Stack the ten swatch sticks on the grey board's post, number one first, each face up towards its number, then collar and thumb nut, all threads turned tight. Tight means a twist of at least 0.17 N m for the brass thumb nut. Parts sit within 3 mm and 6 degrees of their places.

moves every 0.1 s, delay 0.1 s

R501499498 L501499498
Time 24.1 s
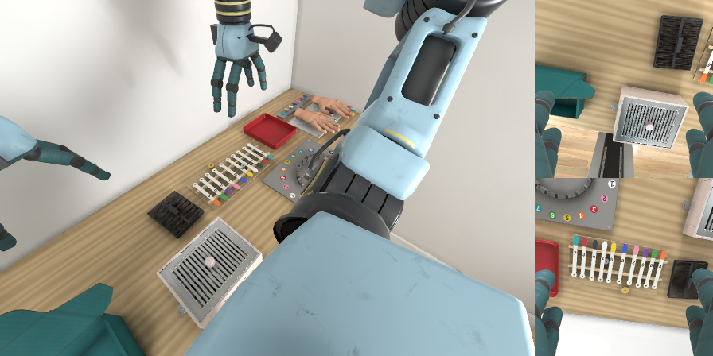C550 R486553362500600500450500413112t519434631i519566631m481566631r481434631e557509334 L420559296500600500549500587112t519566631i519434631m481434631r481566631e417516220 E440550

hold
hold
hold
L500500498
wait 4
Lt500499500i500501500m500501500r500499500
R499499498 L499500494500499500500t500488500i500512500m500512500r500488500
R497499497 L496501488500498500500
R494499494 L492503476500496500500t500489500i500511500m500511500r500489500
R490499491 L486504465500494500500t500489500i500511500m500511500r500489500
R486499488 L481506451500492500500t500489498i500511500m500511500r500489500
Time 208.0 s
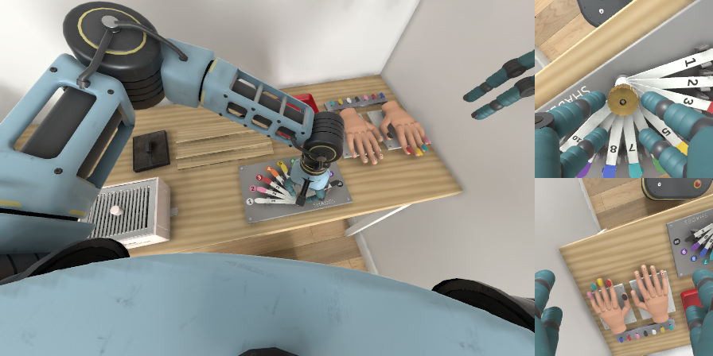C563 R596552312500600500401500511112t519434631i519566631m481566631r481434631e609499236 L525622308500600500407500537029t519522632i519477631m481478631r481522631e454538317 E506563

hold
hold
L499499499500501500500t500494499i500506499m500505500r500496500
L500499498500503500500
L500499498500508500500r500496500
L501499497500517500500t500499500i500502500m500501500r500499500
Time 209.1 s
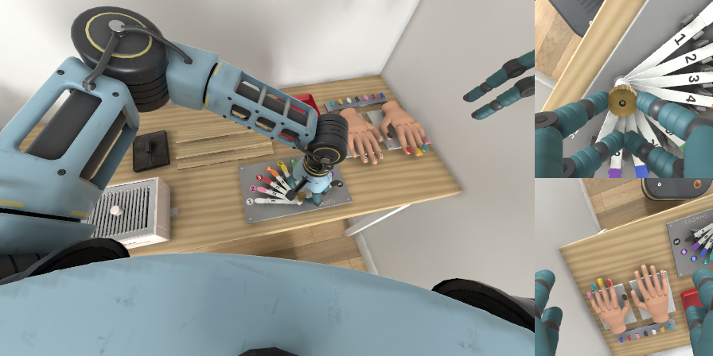C563 R596552312500600500401500511112t519434631i519566631m481566631r481434631e609499236 L526622307500600500434500575018t519516630i519482631m481495626r481506626e456539316 E506563

L501499486500579499500t500486495i500523491m500508497r500492497
L499499486500579500500t500487495i500521491m500507497r500493497
L496499486500579500500t500487496i500519493m500506498r500495498
L493499487500579500500t500489496i500516494m500503499r500497499
L491499489500579499500t500490497i500514495m500502500r500498500
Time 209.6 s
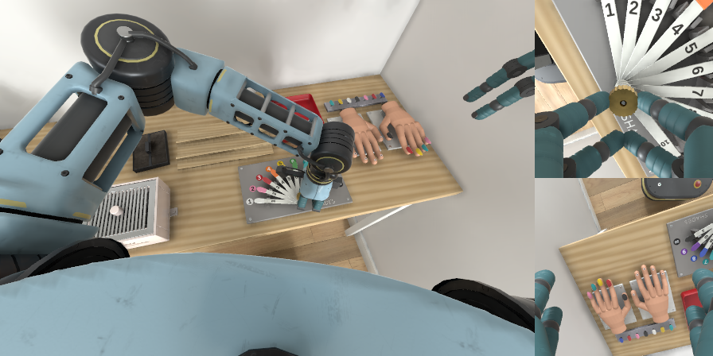C563 R596552311500600500401500511112t519434631i519566631m481566631r481434631e609499236 L527622302500600500532500595019t519517631i519482631m481494627r481506627e457541316 E506563

L489499491500579499500t500491497i500512496m500501500r500500501e494498501
L487499493500579500500t500492498i500510497m500499501r500501501e493496501
L486499495500580500500t499493498i500509498m500498501r500502501
L485500498500579500500t499494498i500508498m500497501r500503501
L485500501500579500500t499494498i500506498m500496501r500504501
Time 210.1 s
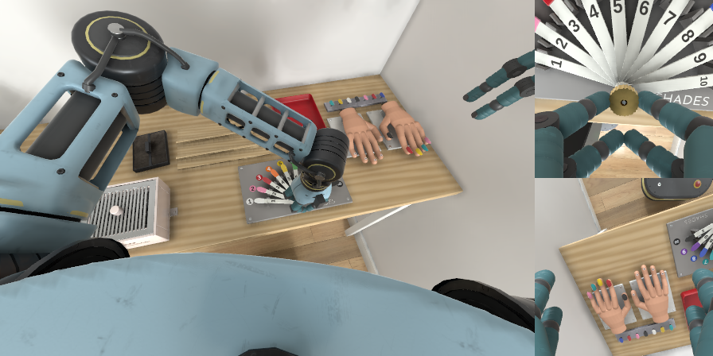C563 R596552312500600500401500511112t519434631i519566631m481566631r481434631e609499236 L523622299500600500600500507020t519518631i519482631m481492628r481508628e453540317 E506563

L486500504500579500500t500495498i500504498m500495501r500505501
L487500506500579500500t500496499i500504499m500495501r500505501
L489500508500580500500t500494498i500505498m500498500r500502500
L491500510500579500500t500491497i500510496m500504498r500496498
L494500511500579500500t500488496i500515495m500509497r500491497
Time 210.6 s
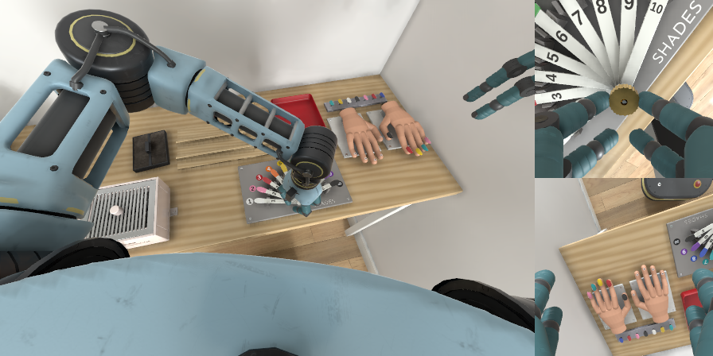C563 R596552312500600500401500511112t519434631i519566631m481566631r481434631e609499236 L519622301500600500562500422021t519518631i519482631m481487629r481513629e449540317 E506563

L497500512500579500500t500487496i500517494m500511496r500489496
L499499513500579500500e499499500
L502499512500580500500t500489496i500516494m500503498r500497498
L505499511500579500500t500491497i500513496m500500499r500500499
L507500509500577499500t500493498i500510497m500497501r500503501
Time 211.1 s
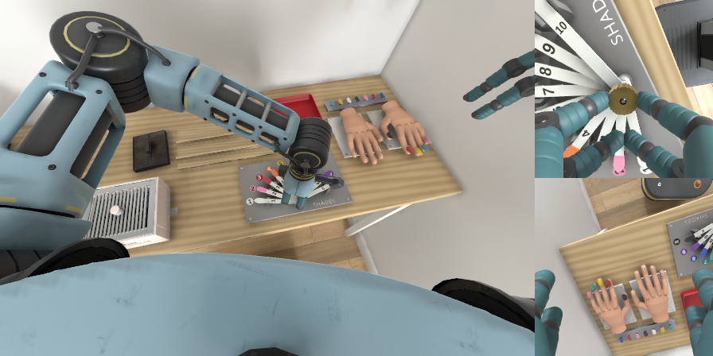C563 R596552312500600500401500511112t519434631i519566631m481566631r481434631e609499236 L518622306500600500461500408019t519516631i519482631m481494627r481507627e448540318 E506563

L508500507500572499500t499495499i500508498m500496502r500504502
L507500504500559499500
L505500502500543500500
L503500500500526500500i501508498m500498501r500502501
Lt500496498i501506498m500497501r500503501
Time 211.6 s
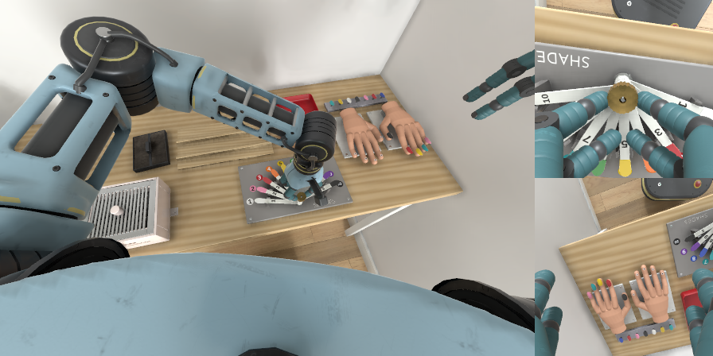C563 R596552312500600500401500511112t519434631i519566631m481566631r481434631e609499236 L521622309500600500404500473020t518517631i519481631m481490629r481510629e450542317 E506563

Lt500497499i501505498m500496501r500504501
L499499498t500498499i501505499m500496501r500504501
Lt500496499i501507498m500499500r500501500
Lt500494498i501511497m500504499r500496499
Lt500493498i500513496m500506498r500494498
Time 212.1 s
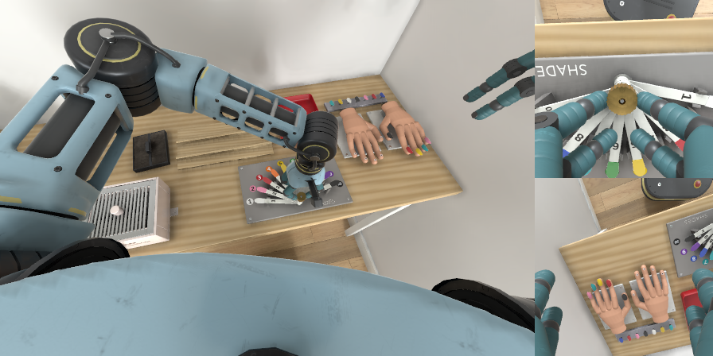C563 R596552312500600500401500511112t519434631i519566631m481566631r481434631e609499236 L522622309500600500401500484021t518517631i519480632m481486630r481514630e450542317 E506563

Lt500497499i500506498m500502499r500498499
Lt500501500i500499500m500497501r500503501
Lt500503500i500497500m500493501r500507501
Lt500505500i500495500m500492501r500508501
L498499499500495500500m500493501r500507501
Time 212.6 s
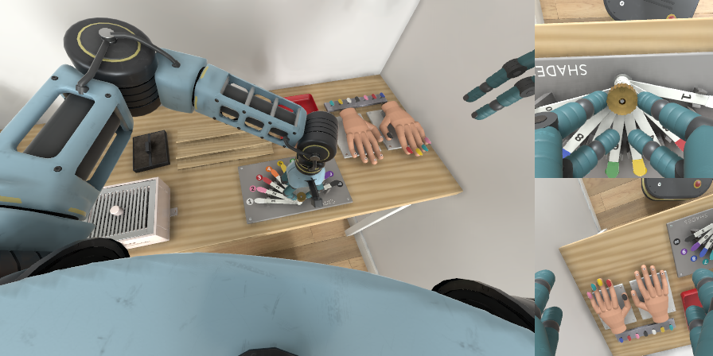C563 R596552312500600500401500511112t519434631i519566631m481566631r481434631e609499236 L522622309500600500401500484023t518518631i519479632m481488629r481513629e450542317 E506563

L497500499500487500500t500503500i500498500m500495501
L495500498500472500500i500501500m500496501r500504501
L492500496501454500500t500501500m500496501r500503501
L491499494501440500500r500503501e495495500
L491499492501432500500e496493500
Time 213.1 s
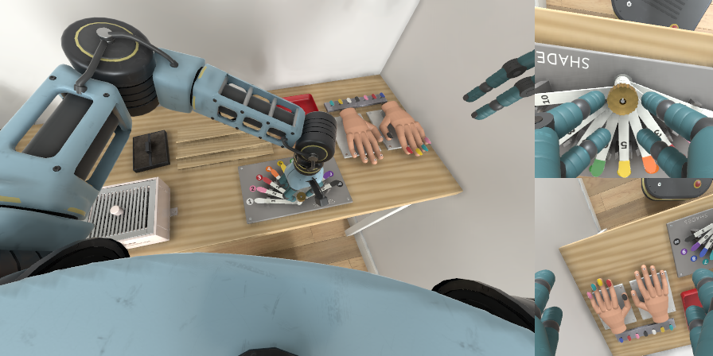C563 R596552312500600500401500511112t519434631i519566631m481566631r481434631e609499236 L521622308500600500408499461030t518522631i519477632m481480631r481520630e449542318 E506563

L492499492500438500500
L494500493500450500500
L496500495500467500500
hold
hold
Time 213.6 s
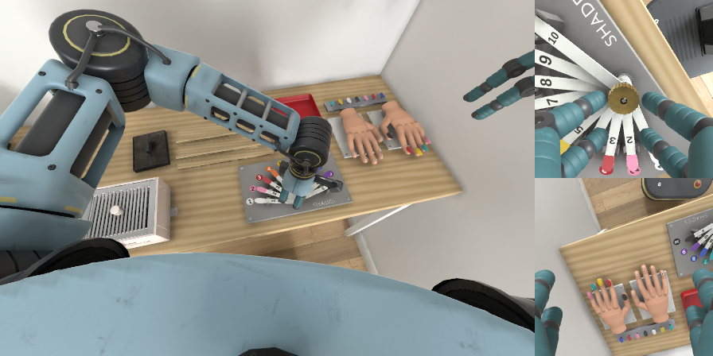C563 R596552312500600500401500511112t519434631i519566631m481566631r481434631e609499236 L518622306500600500463500407029t518523631i519477632m481478631r481522631e448540318 E506563

hold
hold
hold
Lt500495500i500506500m500505500r500495500
hold
Lt500495500i500506499r500495500
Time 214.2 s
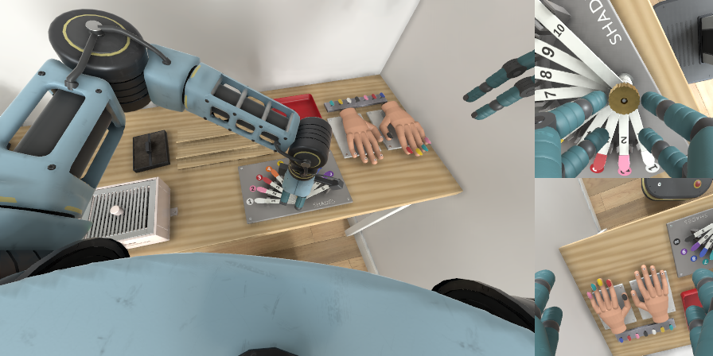C563 R596552312500600500401500511112t519434631i519566631m481566631r481434631e609499236 L518622306500600500466500406025t518521631i519479632m481480631r481520631e448540318 E506563

Lt500497500i500502499m500505500r500495500
Lt500500499m500505500r500495500
Lr500495500
Li500501500m500505500r500495500
Lm500505500r500495500
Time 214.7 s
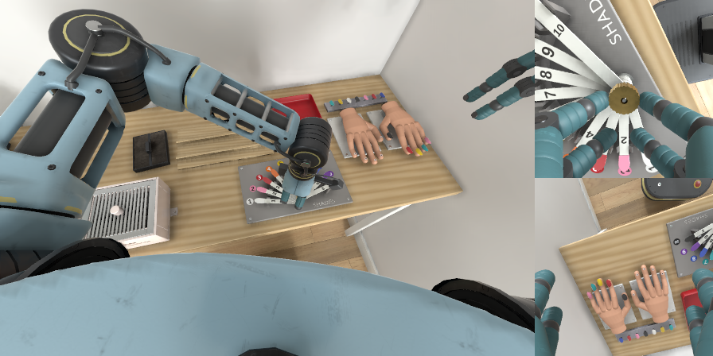C563 R596552312500600500401500511112t519434631i519566631m481566631r481434631e609499236 L518622306500600500466500406023t518519631i519481631m481486631r481513631e448540318 E506563

Lt500501500r500495500
Lm500505500r500495500
Lm500505500r500495500
Lm500505500r500496500
Lt500495498i500511496m500508496r500491496
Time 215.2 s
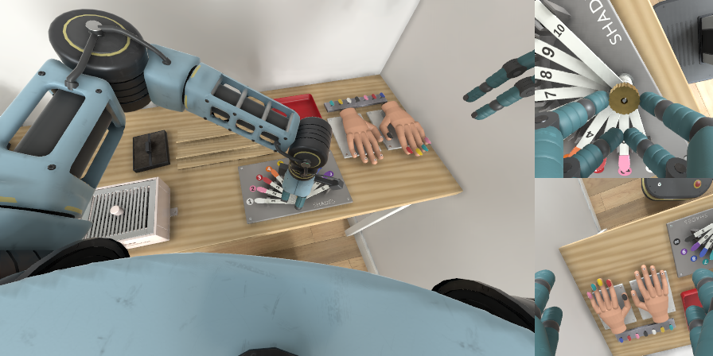C563 R596552312500600500401500511112t519434631i519566631m481566631r481434631e609499236 L518622306500600500466500406024t518520631i519481632m481493631r481507632e448540318 E506563

Lt500484494i500527488m500523486r500477486
Lt500474488i500539476m500534473r500465472
Lt500474486i500540473m500536470r500464469
Lt500474487i500540473r500464470
Lm500535471
L499499499500501500500
L499499500500505500500
L499499500500510500500
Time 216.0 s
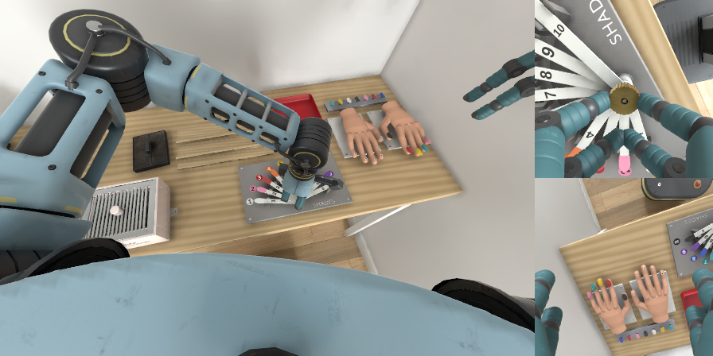C563 R596552312500600500401500511112t519434631i519566631m481566631r481434631e609499236 L518622306500600500466500406017t518517629i519483631m481495630r481504630e448540317 E506563

L500499501500513499500
L500499501500514499500
hold
L499499500500506500500
L499499499
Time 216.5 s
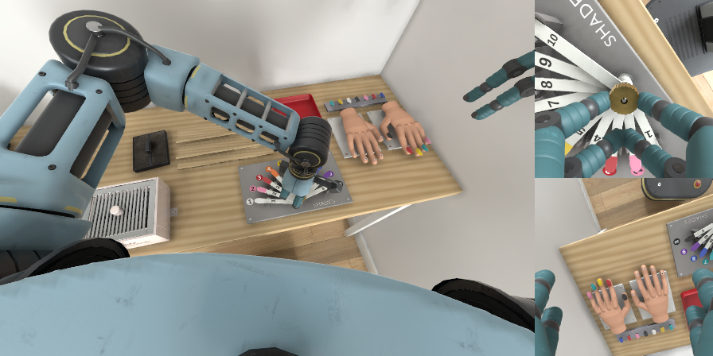C563 R596552312500600500401500511112t519434631i519566631m481566631r481434631e609499236 L519622306500600500453500412017t519517629i519483631m481495630r481504630e448540318 E506563

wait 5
L499498498
hold
hold
L500499499499506500500
L500499500499511500500
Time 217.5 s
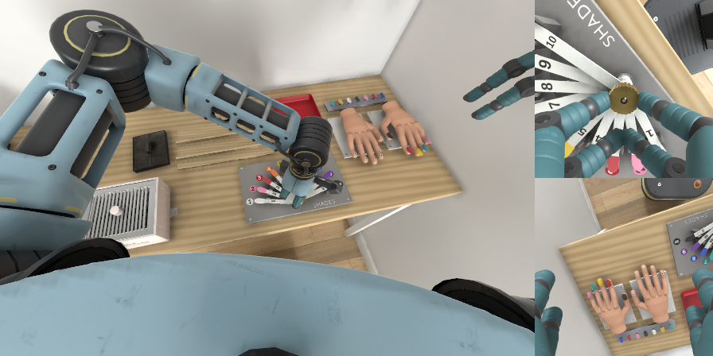C563 R596552311500600500401500511112t519434631i519566631m481566631r481434631e609499236 L519622306500600500451500413017t519517629i519483631m481495630r481504630e448540317 E506563

L500498500500515500500
L501498500500516500500
L500499500500512499500
L501499498
hold
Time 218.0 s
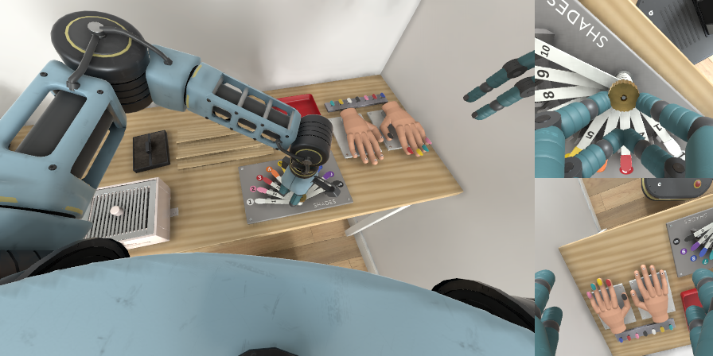C563 R596552311500600500401500511112t519434631i519566631m481566631r481434631e610499235 L519622307500600500438500422016t518516629i519484631m481495630r481504630e448540317 E506563

hold
L501499497500501500500
Lt500477488i500541472
L501498497500502500500
L502498497500505500500
L502498498500510500500
L503499498499514500500
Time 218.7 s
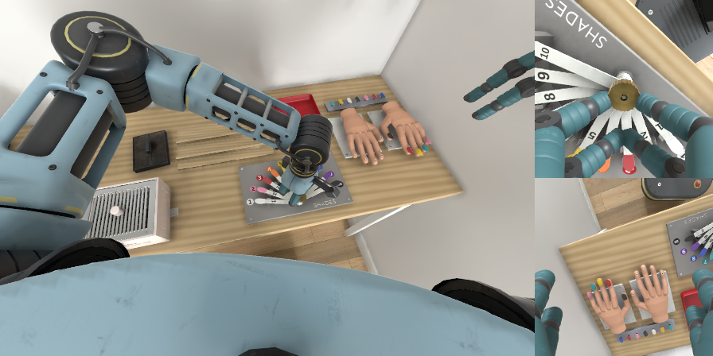C563 R596552311500600500401500511112t519434631i519566631m481566631r481434631e610499235 L519622307500600500435500424016t518516629i519484631m481495630r481504630e448540317 E506563

L503499498499515500500
L503499497499512499500
hold
L502499496500504499500
hold
